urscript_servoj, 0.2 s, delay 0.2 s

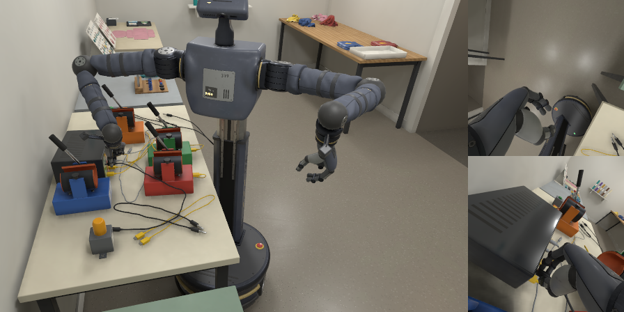R joints 78 77 -121 121 -106 92 26, 249 -429 893, 5 -10 -99, -90 -44 0, 9, tips 14 35 124, 24 59 125, 4 59 124, -10 43 56, -22 42 51. L joints 102 70 -95 96 -77 108 -65, 441 373 1132, -23 -63 -74, 14 -78 62, 28, tips 15 -25 125, 24 -68 126, 6 -68 126, -10 -40 66, -22 -39 59. Torso joints 792. Base. Camera 1341 370 1711, -83 -20 -52, -26 97 4
servoj([1.3697, 1.3381, -2.1107, 2.1040, -1.8570, 1.6110, 0.4522]) # right
rq_move(232) # right
set_thumb([0.014, 0.035, 0.124]) # right
set_index([0.024, 0.059, 0.125]) # right
set_middle([0.004, 0.059, 0.124]) # right
set_ring([-0.010, 0.043, 0.056]) # right
set_little([-0.022, 0.042, 0.051]) # right
servoj([1.7718, 1.2251, -1.6637, 1.6712, -1.3397, 1.8844, -1.1296]) # left
rq_move(182) # left
set_thumb([0.015, -0.025, 0.125]) # left
set_index([0.024, -0.068, 0.126]) # left
set_middle([0.006, -0.068, 0.126]) # left
set_ring([-0.010, -0.040, 0.066]) # left
set_little([-0.022, -0.039, 0.059]) # left
set_torso([0.792])
set_base([0.000, 0.000, 0.0000])

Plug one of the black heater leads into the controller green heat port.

servoj([1.3754, 1.3552, -2.1011, 2.0443, -1.8506, 1.6036, 0.3919]) # right
rq_move(255) # right
set_thumb([0.023, 0.080, 0.097]) # right
set_index([0.019, 0.036, 0.114]) # right
set_middle([0.005, 0.038, 0.112]) # right
set_ring([-0.011, 0.043, 0.056]) # right
set_little([-0.021, 0.042, 0.050]) # right
servoj([1.7728, 1.2154, -1.6633, 1.6726, -1.3374, 1.8858, -1.1177]) # left
set_ring([-0.010, -0.040, 0.065]) # left
set_little([-0.021, -0.040, 0.058]) # left
set_base([0.000, 0.000, 0.0004])
